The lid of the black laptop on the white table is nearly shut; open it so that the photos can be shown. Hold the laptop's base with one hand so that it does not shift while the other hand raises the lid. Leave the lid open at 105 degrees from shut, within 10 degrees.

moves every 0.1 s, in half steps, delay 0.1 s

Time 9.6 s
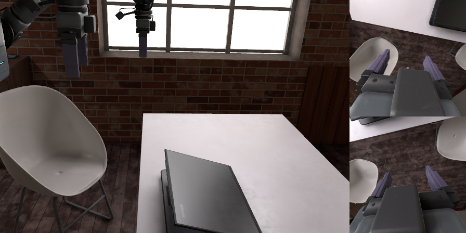C523 R446550431500600500507500400094e372484414 L472565558500600500508500400094e397499577

hold
B505501500
B516505500
B531509500
B543513500
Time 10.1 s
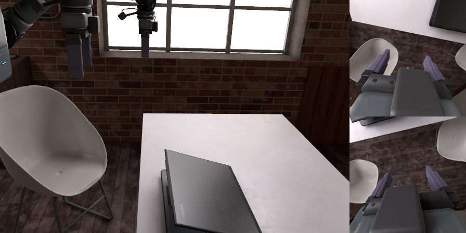C523 R452550433500600500507500400094e379484416 L478565560500600500508500400094e404499580

B550515500
B550515500
B545513500
B534510499
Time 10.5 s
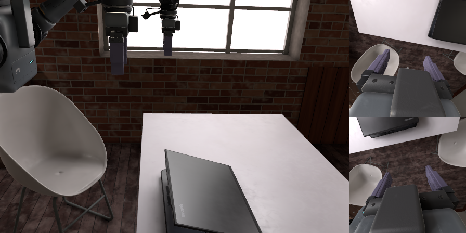C523 R474550442500600500507500400094e400484424 L500565569500600500508500400094e425499588

B520506499
hold
hold
hold
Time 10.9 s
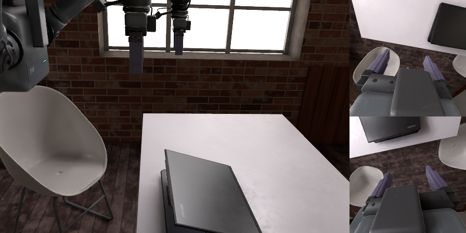C523 R478550443500600500507500400094e405484426 L505565570500600500508500400094e430499589

hold
hold
hold
hold
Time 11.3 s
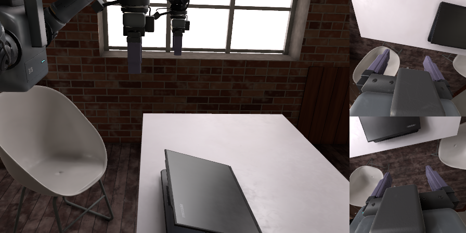C523 R478550443500600500507500400094e405484426 L504565570500600500508500400094e430499589

R502510499501496496460 L499512496498500499460
R504524499500488492460e483508476 L497526490493498498460
R504540499500480485460e473512466 L495542483487498498460
R506554500501476481500 L495554476482498497460
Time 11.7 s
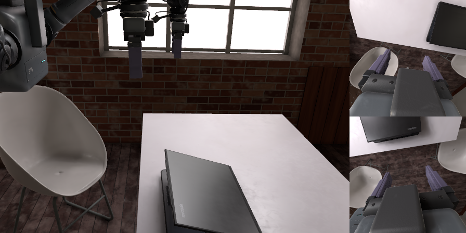C523 R479553443504600500514499401094e403485423 L504569568501600496509496400083e430499594

R506562500500472477460 L494562473480496495460e507530581
R506562500497470476463 L492564473477496494460e505536582
R506562500497470476500 L492564473477496494460e507544575
R504562501495470476500 L492564473477496494467
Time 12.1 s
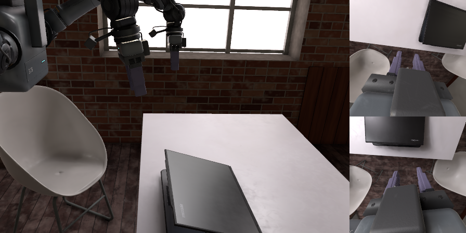C523 R480569443523597502537493407040e397494408 L503585562506598479511478403019e433509614

R504562499493472475500 L492564473477496494500
R504562499493472475500 L491566476478496496500
R504562499491472476500 L491566476478498496500
R504562499489472476500 L492564473478498496500
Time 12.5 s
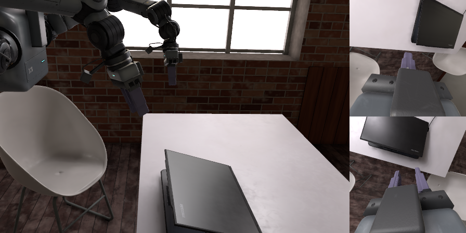C523 R481583443540591504554479418040e394505398 L501599556510593463512462408000e434522626

R504562501489472476500 L492564473478496496500e500554535
R504560501489474476500 L491564476478496496500e497550532
R504560499487476477500 L491564476478496496500e498560530
R504560499485476475500 L493564475478496496500e499566525
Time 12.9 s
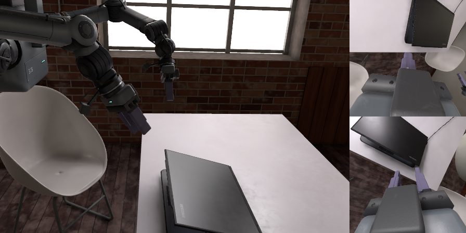C523 R482597443555583506564462433040e391519391 L499613550514585449514447416000e434534633

R503562497484476473500 L493564475478498496500e497562524
R504562499484476473500e470604467 L491564476480498495500e495560518
R503562503483478476500e476566482 L491564476480498495500e496562514
R505560503481478476500 L493564475478498496500e496564509
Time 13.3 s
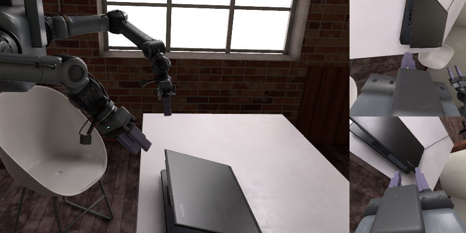C523 R483611443569572507565442451040e386537384 L497628544518575437513434426000e433548637

R506560500480480475500 L495564474479496498500
R508560498480480473500 L492562473479496498500
R507560496478482473500 L492562473478498496500
R508558498476482474500 L495562474478498496500
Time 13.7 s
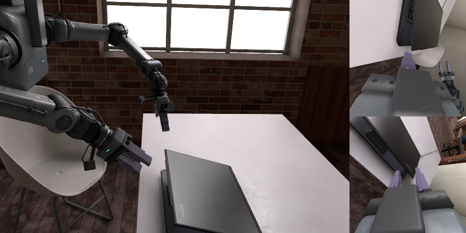C523 R485624443581558509558424471040e385546383 L496642538521564426513423438000e432563637

R510560497476484474500 L496560472476498497500
R513558496476486474500 L495560470478498496500e494566479
R516556497476486474500 L497558468479498498500e494562473
R518550499476488476500e472612525 L499550469480498497500e493562469
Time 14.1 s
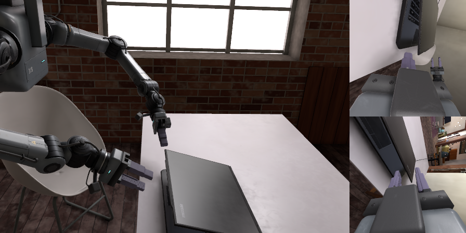C523 R487637443590543509544410493040e380571385 L495655532523550416512413452000e431578632

R519536501482492480500 L501538475485498498500e494548473
R515524500488494487500 L503524482489498499500
R512508499 L504510491
L503502495
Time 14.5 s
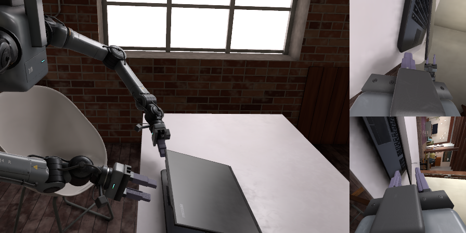C523 R491643443593534510534406503040e377583389 L496661528525542413512409459000e430586628

hold
hold
hold
hold
R507504502 L506506484
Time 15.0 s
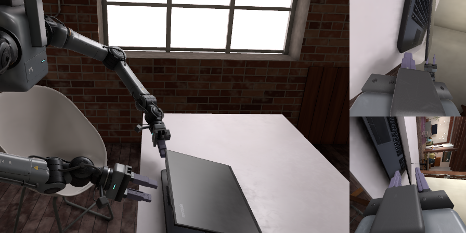C523 R491643443593534510534406503040e377583389 L496661527525542413511409459000e430586628

R516508504 L511512466
R528512504 L514514454
R537512506 L514514454
R540516509 L512514457
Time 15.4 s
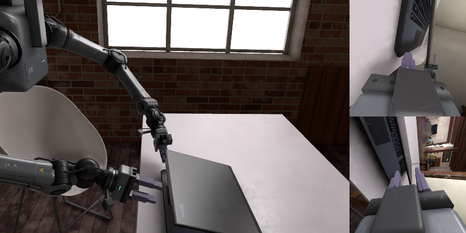C523 R496645444593534510534406503040e379589392 L499664519524542413511409459000e432589619

R540516509 L512516461
R540516507 L509522468
R539512505 L506526477
R532500503 L503520489
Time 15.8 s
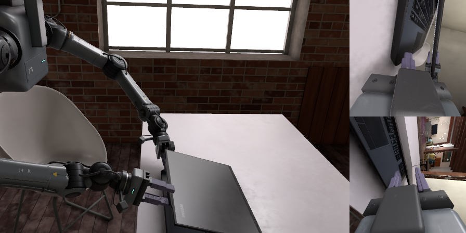C523 R505649446593534510534406503040e383597397 L501669511524542413511409459000e433593610

R526486503 L501514498
R525464501
R525442499498502501500
R535420500500502500500
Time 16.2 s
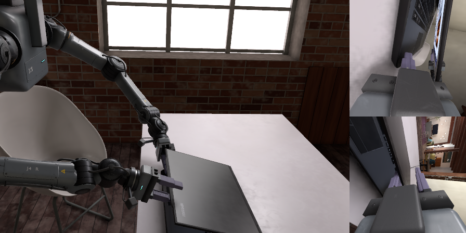C523 R510642447593535509535406504041e386596397 L501669511524541412511409460000e433594609

R544412502500500500500
R554410501500500500500 L501514498
R563412502500500500500
R570418503
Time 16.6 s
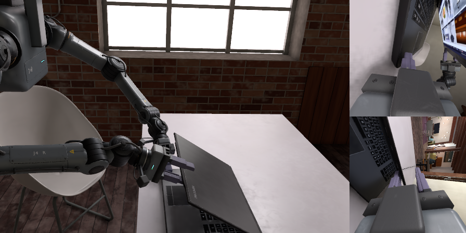C523 R518627448592538509537407504041e391592396 L501669511524541412511409461000e433594609

R574422504500500500500
R578430504
R585434505
R587444504500500500500
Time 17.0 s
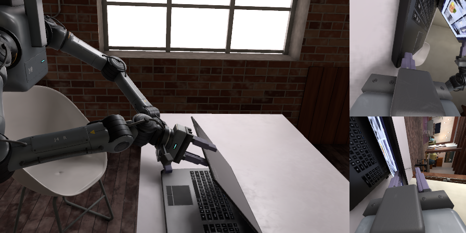C523 R536611449592539509539408504040e406593403 L501669511524541412511409461000e433594609

R588452503
R591460505500500500500
R593466506500500500500
R595474506500500500500
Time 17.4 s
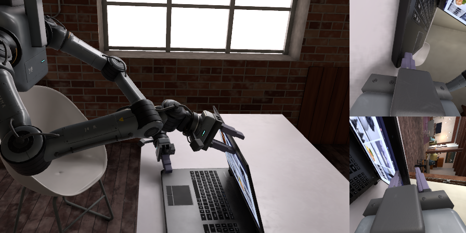C523 R555603451591540509540409504040e423592414 L501669511524541412511409461000e433594609

R595482506
R593490506498500501500
R590498507499500502500
R581502506
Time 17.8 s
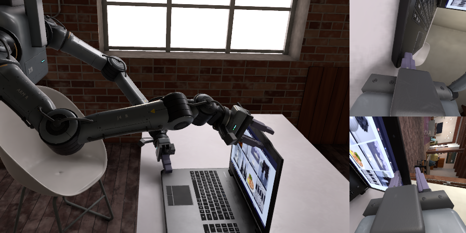C523 R576601453590542509542409504040e439584429 L501669511524541412511409461000e433594609

R568508503
R548510501
R531506499
R514502498
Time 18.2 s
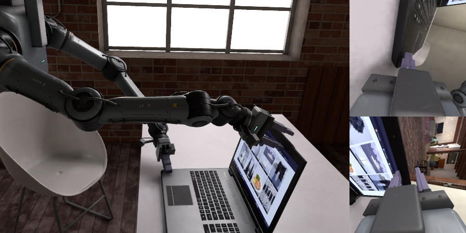C523 R587602454590542509542409504040e448576441 L501669511524541412511409461000e433594609

R504500499501500502500
hold
hold
R486494496 L501498502
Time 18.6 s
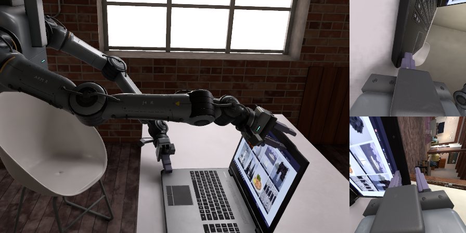C523 R587602455590543509543410504040e449575442 L501669511524541412511409461000e433594609

R465488495499500498540 L500480506e508478521
R438484493500500500540 L494452523e510460547
R417480495500500500540 L489434543500500500540
R407478494500500500540 L487430556500500500540
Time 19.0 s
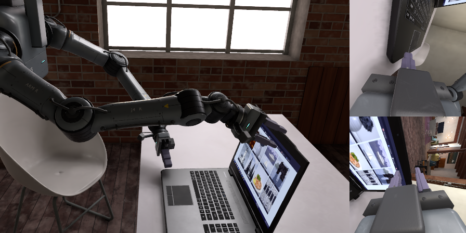C523 R575598453590542509542409504053e439584428 L500660516525542413512409460000e433587619

R400480494500500500540 L484430561500500500540
R402480491500500500527 L484434561500502500540
R410482493 L485440556500502500540e484452561
R432484495 L491452542500500500540
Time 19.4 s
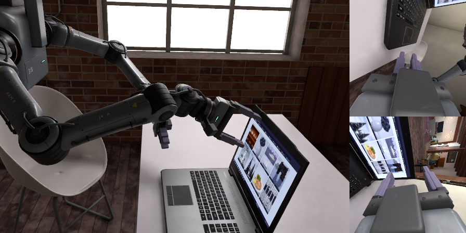C523 R556594451590542508542409504080e428589416 L497647528525542413511409459026e430580632

R457490496 L495468526500500500540
R480496497 L497484511498502501540
L499496502498502501532
R500500500 L502500499500500500500
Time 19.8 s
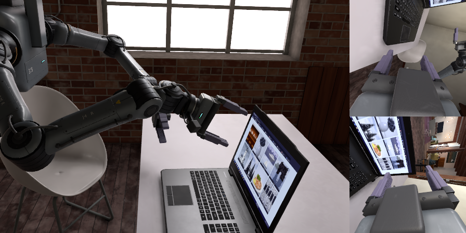C523 R547592450590542509542409504094e421589410 L495641533524542413511409460091e428574639

hold
R500500500 L500500500
hold
hold
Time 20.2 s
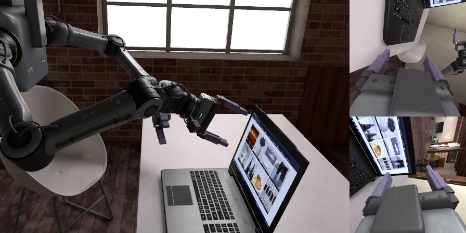C523 R547592450590542509542409504094e421589410 L495641533525542413511409459094e428574639

hold
hold
hold
hold
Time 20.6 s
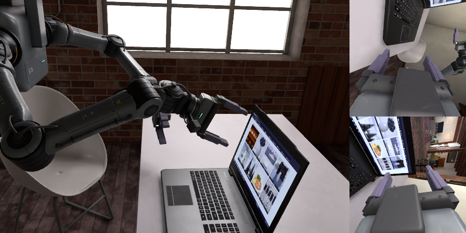C523 R547592451590542509542409504094e421589410 L495641533525542413511409459094e428574639

done
